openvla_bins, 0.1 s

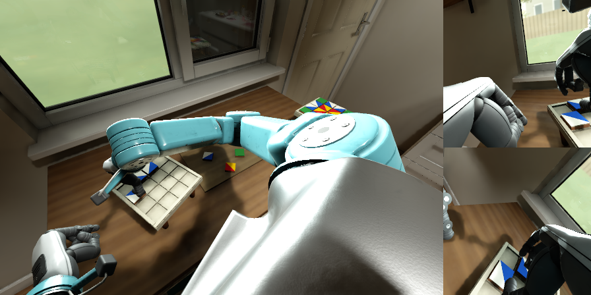R -241 105 463, 1 73 68, -83 -38 41, 27, tips 16 17 106, 16 76 107, 6 43 74. L -281 181 384, 1 6 100, 89 46 -4, 0, tips 21 -44 80, 18 -47 124, 6 -43 74. Base. Head -57 47. Camera 1339, 0 -69 -73

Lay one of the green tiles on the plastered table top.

128 128 128 128 128 128 72 128 128 128 128 128 128 128 128 128 127 128 128 128 128 128 0 128 128 128 128 128 128 128 128 128 127 127 128 128 128
